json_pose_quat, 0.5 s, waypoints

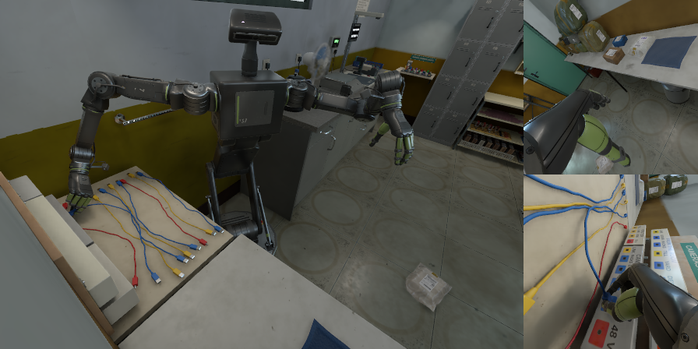R 98 -714 56, 33 -57 -75, 86 51 -2, 2, tips 16 36 124, 16 59 125, 7 45 62, -10 43 56, -22 42 51. L 498 313 391, 0 0 -100, -100 0 0, 96, tips 15 12 123, 21 -106 124, 4 -106 125, -13 -107 122, -28 -104 102. Base. Camera 948 -364 763, -72 36 -59, 39 92 9
{"right": {"position": [0.098, -0.714, 0.056], "rotation": [0.304, 0.460, 0.814, -0.181], "gripper": 0.002, "thumb": [0.016, 0.036, 0.124], "index": [0.016, 0.059, 0.125], "middle": [0.007, 0.045, 0.062], "ring": [-0.010, 0.043, 0.056], "little": [-0.022, 0.042, 0.051]}, "left": {"position": [0.498, 0.313, 0.391], "rotation": [0.001, 0.707, -0.707, 0.001], "gripper": 0.096, "thumb": [0.015, 0.012, 0.123], "index": [0.021, -0.106, 0.124], "middle": [0.004, -0.106, 0.125], "ring": [-0.013, -0.107, 0.122], "little": [-0.028, -0.104, 0.102]}, "base": [0.000, 0.000, 0.000]}

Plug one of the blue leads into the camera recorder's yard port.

{"right": {"position": [0.101, -0.730, 0.059], "rotation": [0.281, 0.367, 0.860, -0.217], "gripper": 0.000, "thumb": [0.020, 0.069, 0.107], "index": [0.023, 0.026, 0.107], "ring": [-0.011, 0.043, 0.056]}, "left": {"position": [0.498, 0.314, 0.391], "rotation": [0.001, 0.707, -0.707, 0.000]}}
